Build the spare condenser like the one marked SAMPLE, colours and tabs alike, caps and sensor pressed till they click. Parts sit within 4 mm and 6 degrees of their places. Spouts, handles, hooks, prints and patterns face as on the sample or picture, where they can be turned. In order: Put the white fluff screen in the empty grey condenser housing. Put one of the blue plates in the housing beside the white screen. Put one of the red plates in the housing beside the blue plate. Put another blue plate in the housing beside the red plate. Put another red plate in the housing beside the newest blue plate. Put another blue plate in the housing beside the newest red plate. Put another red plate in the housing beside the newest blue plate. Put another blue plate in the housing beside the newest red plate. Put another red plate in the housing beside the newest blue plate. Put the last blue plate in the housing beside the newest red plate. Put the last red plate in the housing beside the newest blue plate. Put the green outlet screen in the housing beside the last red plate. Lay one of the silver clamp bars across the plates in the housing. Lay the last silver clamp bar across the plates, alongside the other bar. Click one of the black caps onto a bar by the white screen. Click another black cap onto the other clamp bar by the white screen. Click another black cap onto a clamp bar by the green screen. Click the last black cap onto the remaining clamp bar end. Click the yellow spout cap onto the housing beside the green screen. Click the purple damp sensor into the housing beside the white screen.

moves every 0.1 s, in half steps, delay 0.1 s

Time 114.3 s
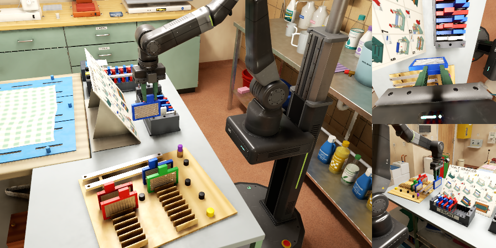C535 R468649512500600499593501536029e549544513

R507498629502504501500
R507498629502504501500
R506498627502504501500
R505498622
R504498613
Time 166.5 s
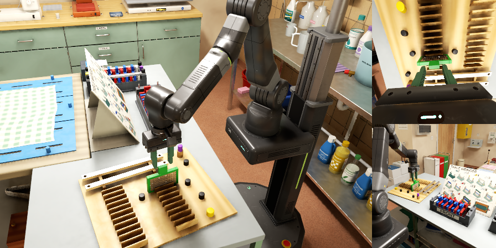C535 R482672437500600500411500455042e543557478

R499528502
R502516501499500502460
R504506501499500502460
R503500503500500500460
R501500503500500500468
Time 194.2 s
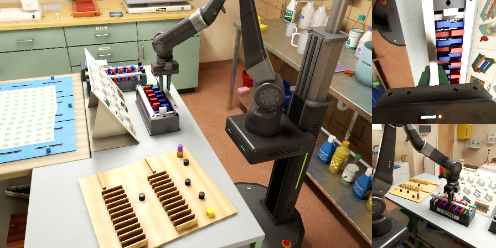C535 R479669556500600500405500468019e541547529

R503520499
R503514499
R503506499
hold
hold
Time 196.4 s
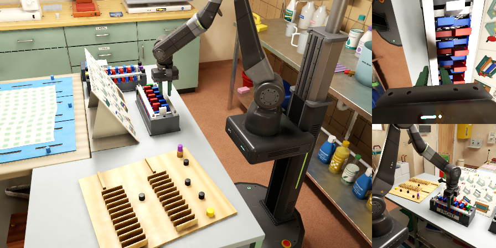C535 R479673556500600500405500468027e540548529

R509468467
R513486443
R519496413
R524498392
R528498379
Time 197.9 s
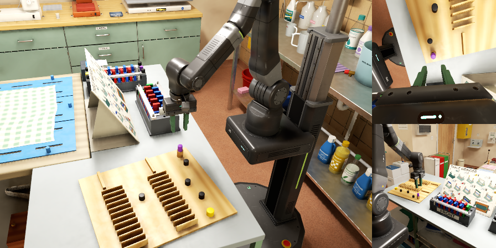C535 R497668474500600501405500470035e557544499

R525534376
R523556389
R521572408
R514572435
R507564460
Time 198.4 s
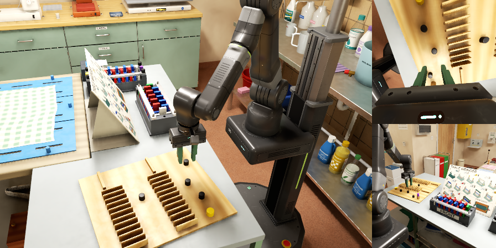C535 R503683443500600501404501471035e551553478

R502542482497502501500
R502522494
hold
hold
hold
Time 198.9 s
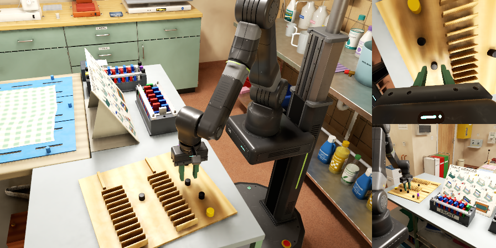C535 R504689441500600500404500472035e548556474

hold
hold
R501498504
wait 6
R499506504
R499516504
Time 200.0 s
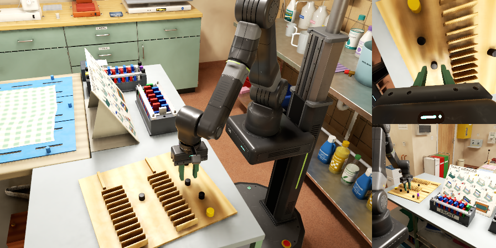C535 R503689441500600500404500472035e548556474

R501526503
R502530501
R501524503
R501514503498500499465
hold
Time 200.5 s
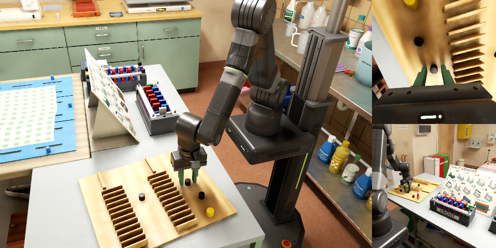C535 R503696441500600500404500472035e545560470

hold
hold
hold
hold
R501496503
R500486506
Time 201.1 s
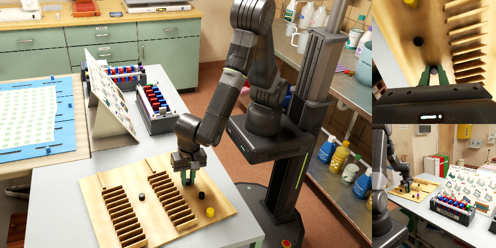C535 R503696441500600500404500472019e545560470

R496470511
R488440528
R479414550500498500500
R467404578
R456412597
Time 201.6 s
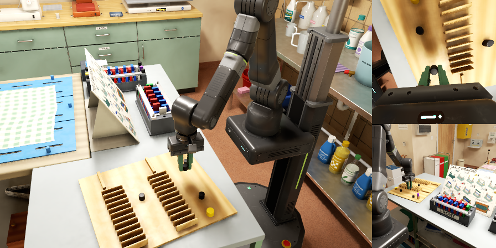C535 R499679451500600499404500471019e550551485

R450432610502498501500
R446454617
R445476619502498501500
R445490619
R445498619502498501500
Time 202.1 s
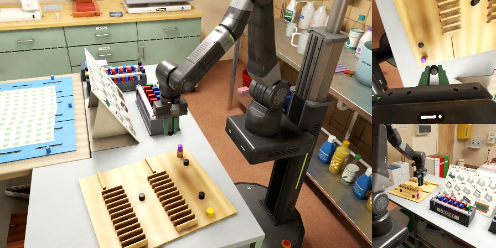C535 R484668481500600499405500469019e549546501

R446500617
R449502614502498501500
R452502604
R461502584
R471500562
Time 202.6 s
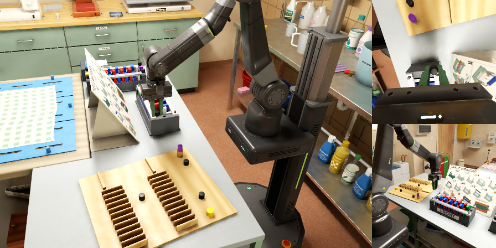C535 R471668509500600499405500468019e541548511

R483500537
R494500519
hold
hold
hold
R502500501500498500500
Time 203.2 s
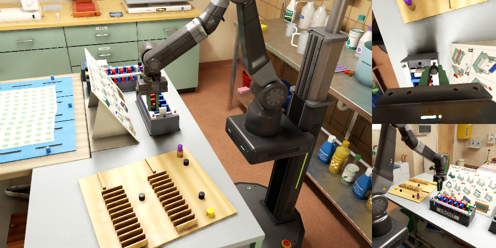C535 R469668515500600500405500468019e539549512

hold
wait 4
R503498499
R503498497
hold
hold
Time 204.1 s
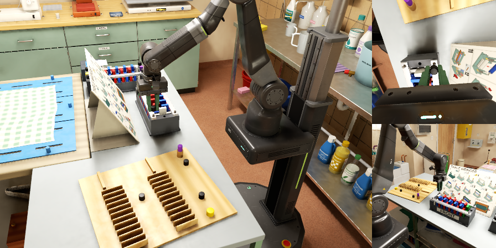C535 R469668514500600500406500467019e539549512

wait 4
R503508499
R503516499
R502522501
R500524500
R500518500
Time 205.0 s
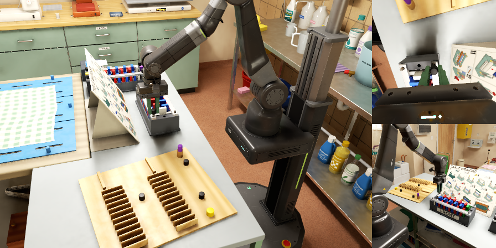C535 R469673514500600500406500467019e536550512

R502510501
hold
hold
hold
R503504499
R503510499
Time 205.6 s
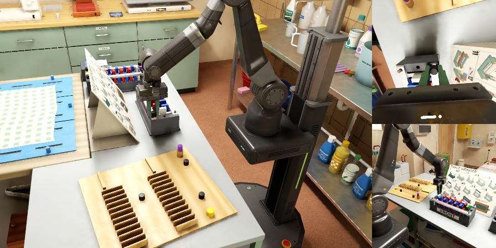C535 R469674514500600500406500467019e535551511

R502516501
R502524501
R503528499
R503530499
hold
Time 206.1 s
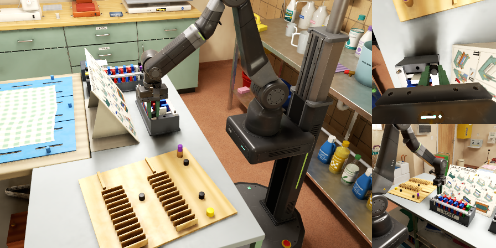C535 R469675514499600500406499467019e534551511

hold
R503522499
R503518499
R503510499
R503502499
R503498499
R503496499
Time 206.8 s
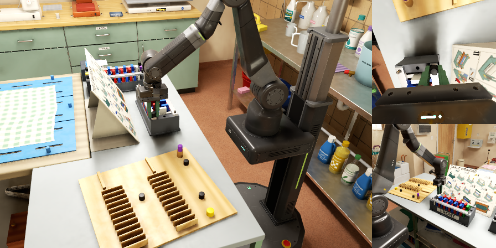C535 R469675514500600500406500467019e535551511

hold
hold
R503496499500500500517
hold
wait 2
R502498501
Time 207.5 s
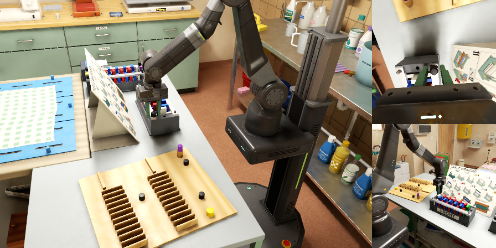C535 R469675514500600500406500467036e535551511

hold
R502492501
R502478501
R506466496
R509464486
R520474467
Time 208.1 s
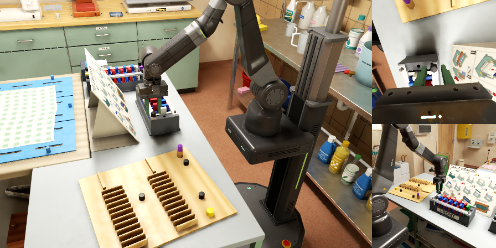C535 R469670514500600500406500467036e539549512

R533488441
R546496414500502500500
R557498395
R563500384
R563500382498502499500
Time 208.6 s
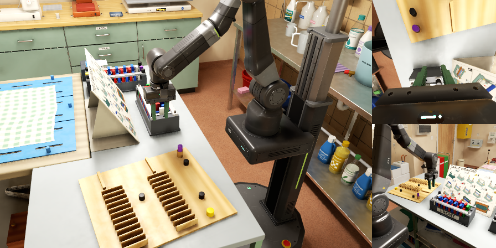C535 R480667493499600500405500468036e548546504

R563500382
R564498380498502499500
R564500380
R564500380498502499500
R563508382
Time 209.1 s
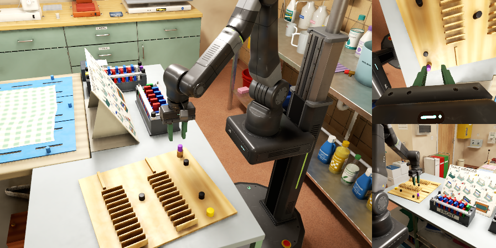C535 R497668461499600500405499469036e556546493

R563522382499502497500
R559542389
R551564399498502499500
R542576421
R528574448
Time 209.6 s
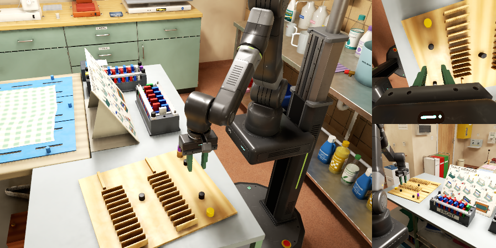C535 R512678431500600500404500471036e557553474

R513558473
R505534491
R503514499
hold
R501500503500500500500
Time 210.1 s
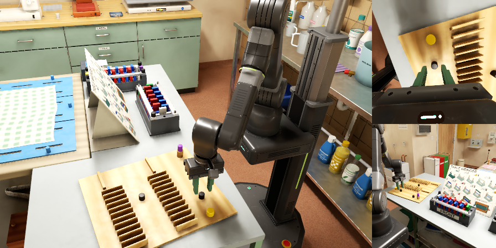C535 R515689426500600500404500471036e555558467

R499498502
hold
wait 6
R501498504
hold
hold
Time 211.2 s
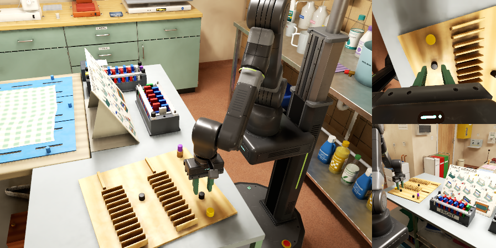C535 R515689426500600500404500471036e555558467

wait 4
R499506502
R499516504
R499526504
R499530502
R501524503
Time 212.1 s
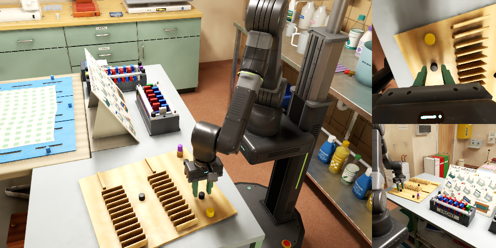C535 R514694426500600500404500471036e553560464

R501512503500500500464
R501504503
hold
hold
hold
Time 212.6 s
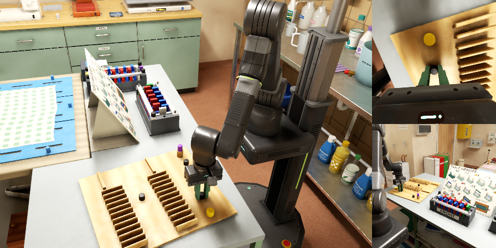C535 R514696426500600500404500471019e552561463

hold
R501496503
R501486504
R498468512
R493436533
R487410557
R479402586
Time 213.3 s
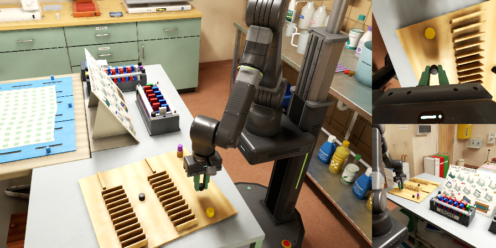C535 R513684432500600500404500471019e556554474

R473410609
R471434623502498501500
R469458629
R468478631502498501500
R468492631500498500500
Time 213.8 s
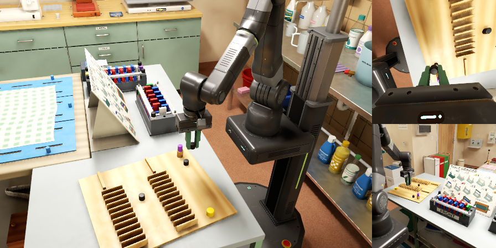C535 R505668464500600500405500470019e561543498

R468500631
R466500630502498501500
R466500630
R469500629502498501500
R470502625
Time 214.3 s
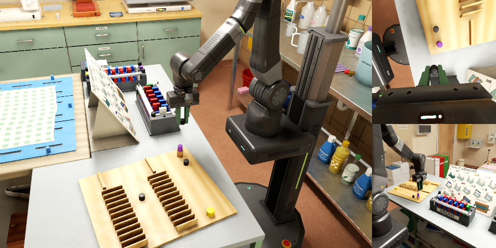C535 R497668499500600499405500469019e559542510

R471502617502498501500
R475502597
R482500572
R490500543
R495500521
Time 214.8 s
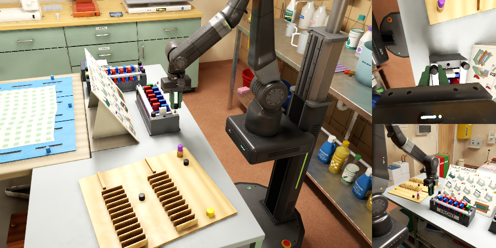C535 R491668521500600499405500468019e555542517

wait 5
R501500498
hold
R501500498
hold
hold
hold
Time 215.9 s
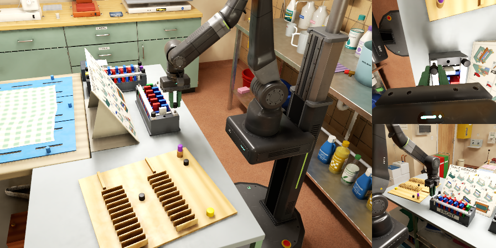C535 R491668522500600500405500468019e554543517

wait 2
R502508501
R502516501
R502524501
R500524500
R500518500
R501510498
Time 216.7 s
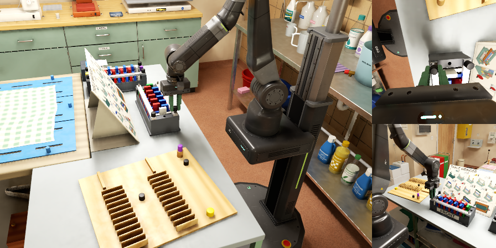C535 R491673522500600500405500468019e550544516

hold
hold
hold
R502504501
R502510501
R502518501
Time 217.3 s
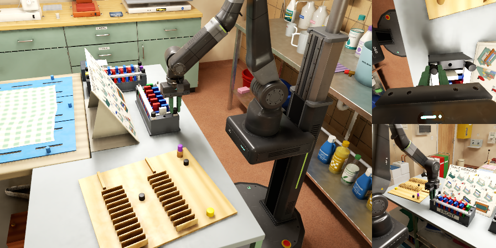C535 R491675522500600500405500468019e549544516

R502526501
R501528498
R501528498
hold
hold
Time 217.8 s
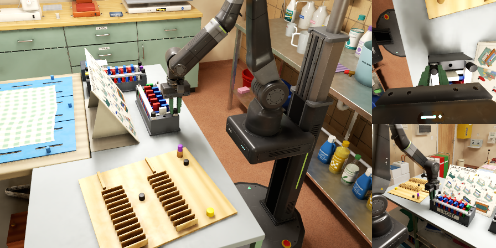C535 R491675522499600500405499468019e548545515

R500524500
R500520500
R501510498
R503502499
R503500499
R501498498
